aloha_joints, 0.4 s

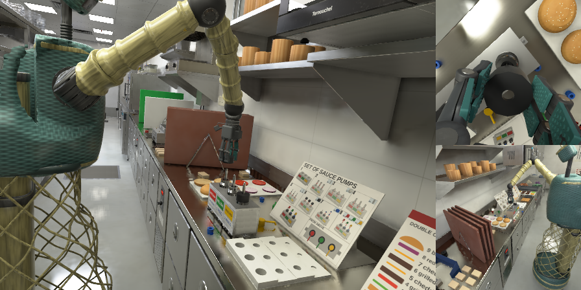R joints 139 39 19 113 -61 -48 -70, 678 -321 254, 1 1 -100, 94 34 1, 52. Torso joints 833. Base. Camera -78 -1327 544, 56 81 -19, 83 -55 11
[2.421, 0.675, 0.337, 1.972, -1.070, -0.838, -1.230, 0.47, 0.833, 0.000, 0.000, 0.000]

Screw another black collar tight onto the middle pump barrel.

[2.432, 0.843, 0.396, 1.976, -1.177, -0.979, -1.954, 0.35, 0.833, 0.000, 0.000, 0.000]
